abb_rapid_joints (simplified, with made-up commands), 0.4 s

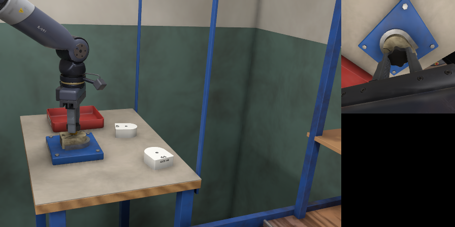R joints -14 30 94 0 56 -132, 466 100 879, 0 0 -100, -56 -83 0, 34. Torso joints 428. Camera 106 -911 1296, 53 78 -33, 84 -55 7
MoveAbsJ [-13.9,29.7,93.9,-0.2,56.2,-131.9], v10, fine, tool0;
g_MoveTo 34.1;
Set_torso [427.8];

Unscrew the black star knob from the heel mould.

MoveAbsJ [-14.0,29.9,93.8,-0.1,56.3,-167.9], v10, fine, tool0;
g_MoveTo 0.5;
